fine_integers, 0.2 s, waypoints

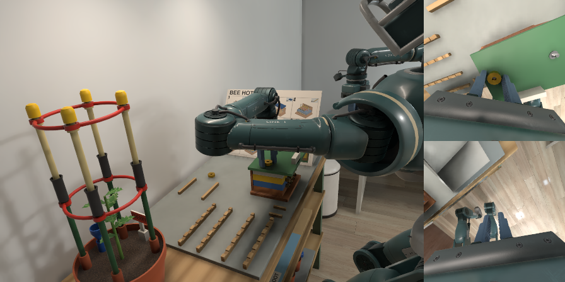R 328 -228 194, 0 1 -100, 3 -100 -1, 18. L 368 191 139, -1 0 -100, -18 -98 1, 35. Base. Camera -236 798 566, 77 -51 -37, -58 -80 -11
32839,-22813,19376,-31313,-442,59,1753,36822,19136,13925,31242,-2852,-146,3512,0,0,0

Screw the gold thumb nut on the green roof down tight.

32854,-22813,19382,-31308,-441,59,1753,36830,19143,13946,31258,-2767,-127,3512,1,-7,-1
